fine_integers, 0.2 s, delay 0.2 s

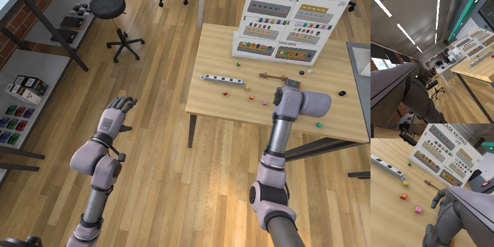R 618 -310 60, 0 0 -100, 99 -12 0, 23, tips 15 20 109, 23 72 110, 5 44 74, -11 40 66, -27 38 59. L 427 271 108, 63 -10 -77, -77 5 -63, 96, tips 15 12 123, 26 -105 124, 5 -106 125, -16 -106 122, -40 -102 103. Base. Camera 215 11 683, 36 7 -93, 20 -98 0
61848,-31048,6048,-23517,-20782,-17,2304,1530,2005,10864,2321,7245,11009,500,4373,7387,-1131,4008,6564,-2704,3757,5918,42750,27115,10777,-17765,19259,-7331,9600,1502,1199,12308,2592,-10545,12443,500,-10622,12529,-1612,-10634,12168,-3973,-10204,10317,0,0,0

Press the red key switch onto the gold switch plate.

61855,-31073,6062,-23533,-20758,-24,2340,1526,2028,10857,2318,7251,11005,500,4374,7398,-1154,4049,6591,-2738,3770,5868,42753,27102,10777,-17767,19257,-7333,9600,1500,1194,12310,2592,-10540,12445,500,-10616,12531,-1611,-10633,12168,-3972,-10201,10319,-264,136,868
